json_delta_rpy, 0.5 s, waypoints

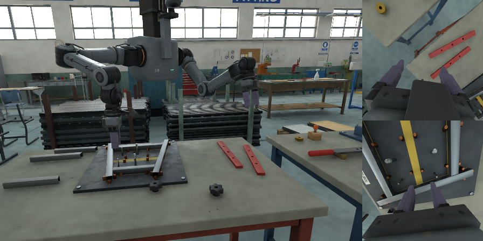R 338 -539 90, 0 -1 -100, 76 -65 1, 40. L 658 76 208, 23 -7 -97, -1 -100 7, 94. Base. Camera 1127 -973 409, -66 71 -25, 73 68 -2

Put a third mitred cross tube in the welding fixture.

{"right": {"position": {"x": -153.1, "y": -8.3, "z": -21.7}, "rotation": {"roll": 0.4, "pitch": 0.2, "yaw": -0.5}, "grip": 0.48}, "left": {"position": {"x": -0.1, "y": 0.2, "z": 0.2}, "rotation": {"roll": 0.1, "pitch": 0.0, "yaw": 0.0}}, "base": {"forward": 0.2, "left": 0.0, "turn_left": 0.0}}
